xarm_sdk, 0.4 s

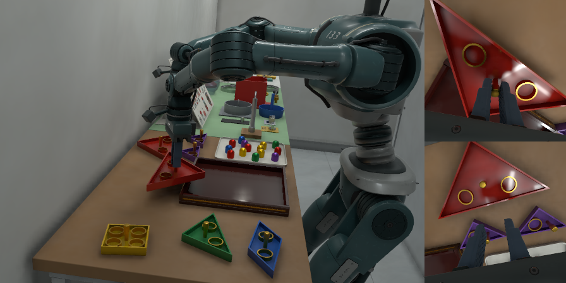R 542 -226 123, 0 0 -100, 0 -100 0, 28. L 487 90 82, 0 1 -100, 39 -92 -1, 12. Base. Camera 297 1179 517, 8 -94 -32, -99 -11 8
right.set_servo_cartesian([542.1, -226.4, 122.6, -179.8, 0.0, -0.2])
right.set_gripper_position(215)
left.set_servo_cartesian([486.7, 89.6, 81.7, -179.5, -0.4, 22.9])
left.set_gripper_position(95)
base.move(0.0, 0.0, 0.0)

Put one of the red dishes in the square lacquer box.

right.set_servo_cartesian([542.1, -226.4, 123.1, -179.8, -0.1, -0.2])
left.set_servo_cartesian([412.6, 42.8, 78.7, -179.7, -0.2, 22.9])
left.set_gripper_position(0)
